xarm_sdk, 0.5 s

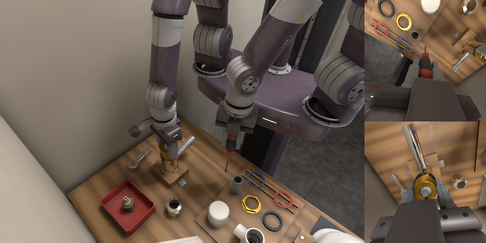R 350 -160 131, 1 0 -100, 24 97 0, 47. L 264 11 206, 1 0 -100, 30 -96 0, 29. Base. Camera 681 169 725, -55 -44 -71, -60 80 -3
right.set_servo_cartesian([350.0, -159.6, 131.1, 179.9, 0.4, 165.9])
right.set_gripper_position(429)
left.set_servo_cartesian([264.4, 11.3, 205.9, 179.9, -0.4, 17.2])
left.set_gripper_position(261)
base.move(0.0, 0.0, 0.0)

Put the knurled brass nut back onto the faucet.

right.set_servo_cartesian([349.8, -159.6, 130.3, 179.5, 0.1, 135.6])
right.set_gripper_position(337)
left.set_servo_cartesian([265.1, 11.7, 205.9, 179.9, -0.3, 17.2])
left.set_gripper_position(0)
base.move(-0.1, 0.0, 0.0)
